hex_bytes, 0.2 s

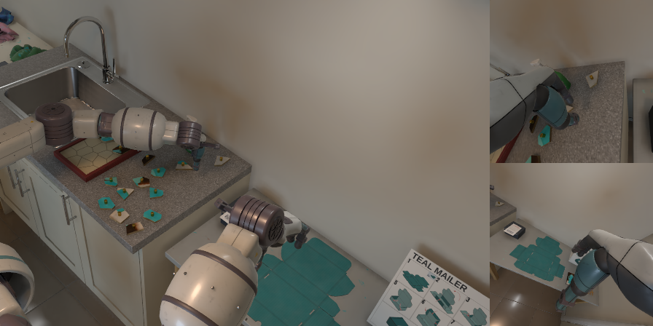R 159 931 728, 0 100 0, 71 0 70, 119, tips 21 -14 152, 30 130 154, 6 130 155. L -59 1295 1436, 0 100 0, -4 0 -100, 15, tips 21 -33 153, 23 -83 155, 9 -54 93. Base. Camera 2286, 6 66 74, 100 -10 0

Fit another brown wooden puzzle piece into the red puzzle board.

800800800800800800000800800800800800800800800800800800800800800800E0A8008008008008008008008008008557E7801
